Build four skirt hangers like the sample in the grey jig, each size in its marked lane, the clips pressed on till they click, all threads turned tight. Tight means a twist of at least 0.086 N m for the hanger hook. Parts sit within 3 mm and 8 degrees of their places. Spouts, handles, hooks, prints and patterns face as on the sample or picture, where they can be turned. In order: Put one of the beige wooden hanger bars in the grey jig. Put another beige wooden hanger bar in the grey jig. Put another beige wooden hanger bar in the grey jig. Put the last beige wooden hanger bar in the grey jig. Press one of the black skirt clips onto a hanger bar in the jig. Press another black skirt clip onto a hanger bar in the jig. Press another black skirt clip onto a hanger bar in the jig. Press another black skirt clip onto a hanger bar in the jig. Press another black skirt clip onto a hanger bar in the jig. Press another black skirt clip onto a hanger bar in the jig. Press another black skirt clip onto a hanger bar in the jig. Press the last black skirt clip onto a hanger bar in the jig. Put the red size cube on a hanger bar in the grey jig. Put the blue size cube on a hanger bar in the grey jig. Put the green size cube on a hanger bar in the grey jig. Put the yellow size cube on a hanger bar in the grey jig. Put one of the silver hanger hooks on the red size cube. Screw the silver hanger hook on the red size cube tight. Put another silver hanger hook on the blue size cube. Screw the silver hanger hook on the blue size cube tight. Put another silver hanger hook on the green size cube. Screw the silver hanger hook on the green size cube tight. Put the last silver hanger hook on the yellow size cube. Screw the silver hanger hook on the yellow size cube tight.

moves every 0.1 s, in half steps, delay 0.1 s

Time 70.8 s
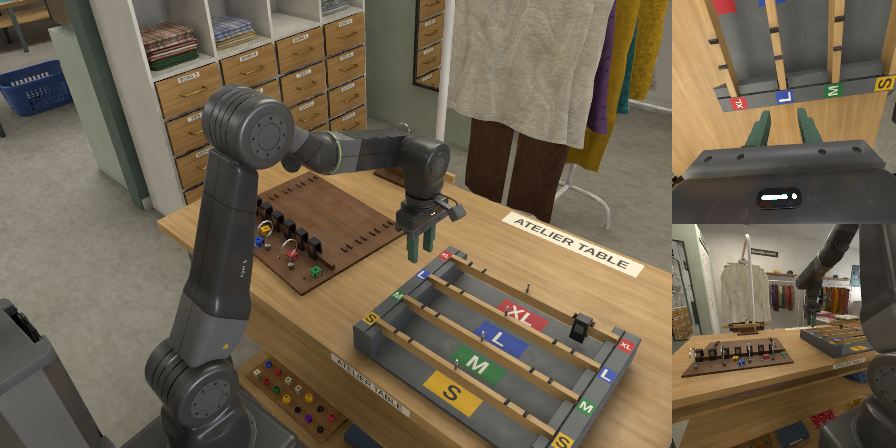C537 R532680463501600500427501432038e463580417

R404502552500502500500
R404500550
R406500550502502502500
R406500550502502502500
R406502550500502500500
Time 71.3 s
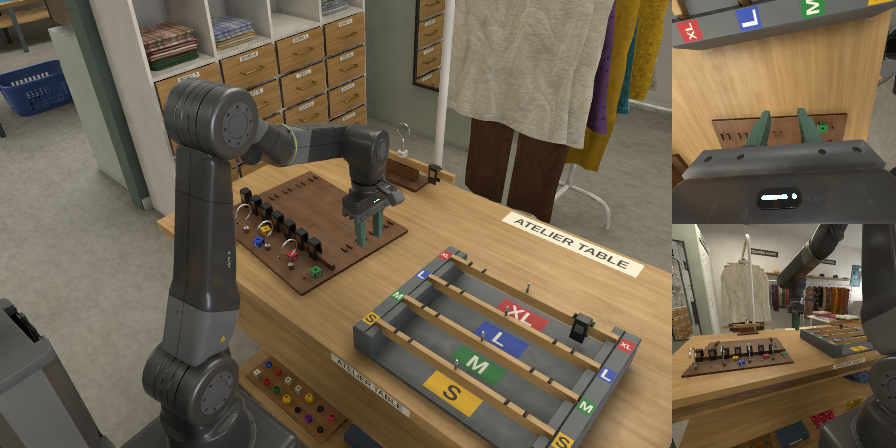C537 R503681479501600500426500433038e449577419

R408504550500502500500
R416510546500502502500
R426514538
R442522530
R458526522502502500500
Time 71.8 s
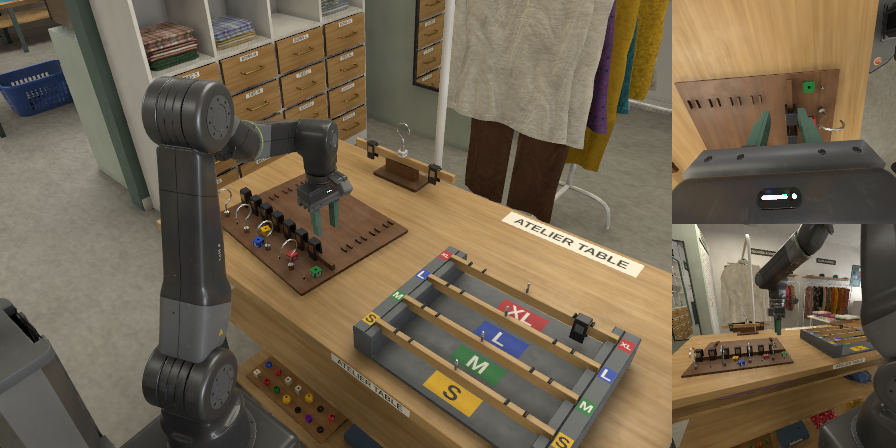C537 R482683491501600499425500434038e442577422

R476526512
R490520504
R498512500
hold
hold
